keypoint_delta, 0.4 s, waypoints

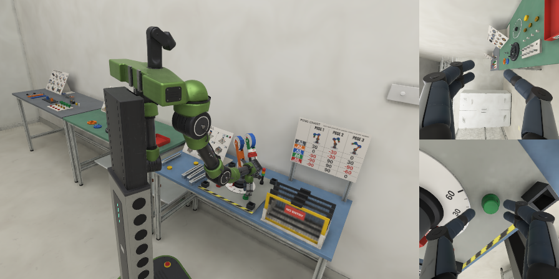R 305 1001 1399, -2 100 -5, 15 -5 -99, 48, tips 0 -33 146, 12 32 146, -12 32 147. L -489 667 1733, -40 7 92, 3 100 -7, 49, tips 0 34 146, 12 -33 146, -12 -32 146. Base. Camera 1842, 3 41 91, 100 -6 0

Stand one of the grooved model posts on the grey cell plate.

R458457472510497494496503530t500508498i500494500m500493499 L499500500501496501501505500t500500500i500500500m500500500 B500499499
